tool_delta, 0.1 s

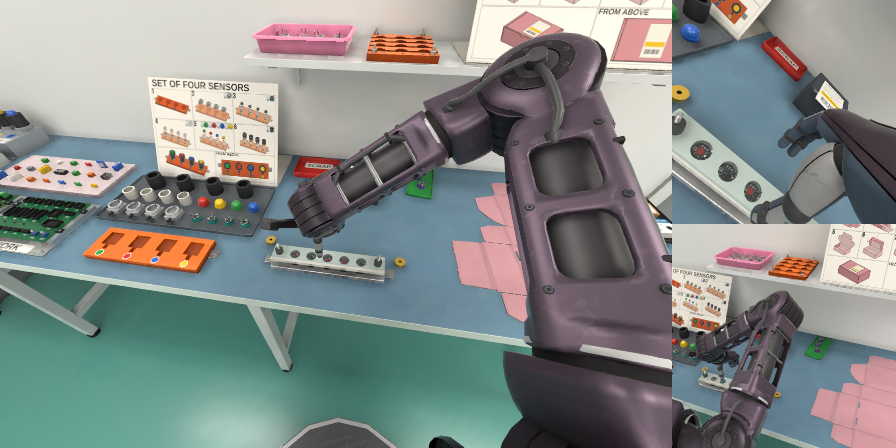R -29 418 357, -1 100 0, 13 0 99, 59, tips 13 4 105, 20 75 106, 5 75 105, -8 34 55, -18 33 50. Base. Head -12 46. Camera 519, 0 72 69, 100 0 0

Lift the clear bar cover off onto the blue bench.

R491501532500499503501t500500500i500500500m500501500r500500499l500500500 B500500500
